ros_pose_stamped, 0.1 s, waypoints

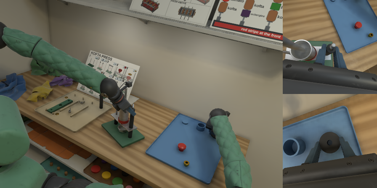R 740 -827 23, 44 -23 -87, -46 -89 0, 51. L 587 -343 185, 38 -53 -76, -82 -58 0, 21. Base. Camera -399 -463 843, 87 7 -48, 14 -98 11
right_pose: {position: {x: 0.7397, y: -0.8275, z: 0.0233}, orientation: {x: 0.938, y: -0.231, z: 0.251, w: 0.061}}
right_gripper: {position: 0.0512}
left_pose: {position: {x: 0.5868, y: -0.3433, z: 0.1848}, orientation: {x: 0.834, y: -0.431, z: 0.307, w: 0.156}}
left_gripper: {position: 0.0207}
base: {forward: 0.0000, left: 0.0000, turn_left: 0.000}

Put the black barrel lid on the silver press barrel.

right_pose: {position: {x: 0.7404, y: -0.8283, z: 0.0237}, orientation: {x: 0.940, y: -0.227, z: 0.246, w: 0.059}}
right_gripper: {position: 0.0465}
left_pose: {position: {x: 0.5868, y: -0.3437, z: 0.1849}, orientation: {x: 0.834, y: -0.435, z: 0.302, w: 0.159}}
left_gripper: {position: 0.0327}
